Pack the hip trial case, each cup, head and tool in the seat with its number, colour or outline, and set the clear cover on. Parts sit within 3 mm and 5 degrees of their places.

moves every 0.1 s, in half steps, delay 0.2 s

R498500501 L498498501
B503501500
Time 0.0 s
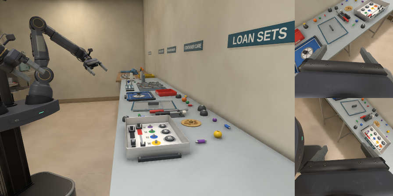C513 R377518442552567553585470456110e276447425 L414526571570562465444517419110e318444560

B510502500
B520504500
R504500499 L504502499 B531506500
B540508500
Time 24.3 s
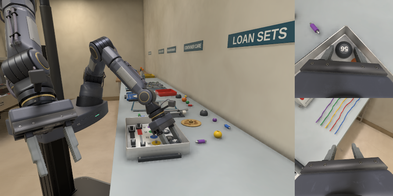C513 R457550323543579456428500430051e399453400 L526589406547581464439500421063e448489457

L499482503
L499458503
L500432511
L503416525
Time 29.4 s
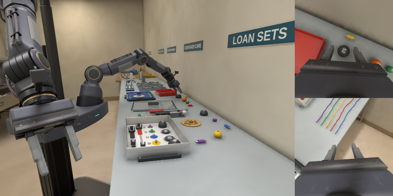C513 R457550324543579456428500430051e399453400 L570579623552581526545500411063e488500556

L497496497
hold
hold
L500512500500500500509
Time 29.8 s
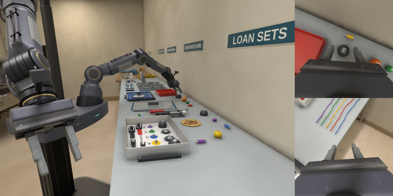C513 R457550324543579456428500430051e399453400 L569578622552581526545500411063e488499556

L500528500
L500538500499498498500
L499538498
L497530499
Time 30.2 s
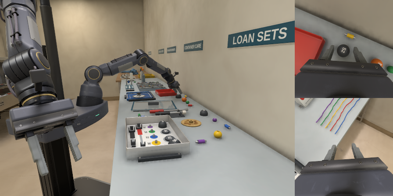C513 R457550324543579456428500430051e399453400 L570583622552581526545500411064e489502557

L497522499
hold
L497500499
hold
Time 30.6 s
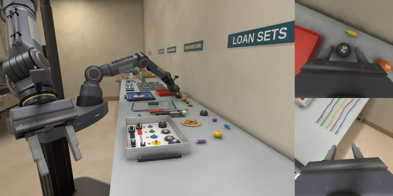C513 R457550324543579456428500430051e399453400 L570589622553581526545500411072e490506558

hold
L498496501500500500460
L498496501500500500460
L497498499500500500460
L497498499
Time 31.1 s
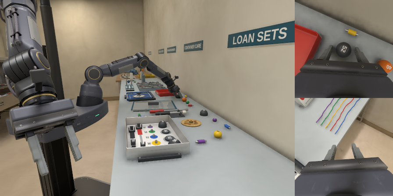C513 R457550324543579456428500430051e399453400 L570589622553581526545500411072e490506558

hold
L497498499502500499460
L497498499502500499490
L497498499500500500490
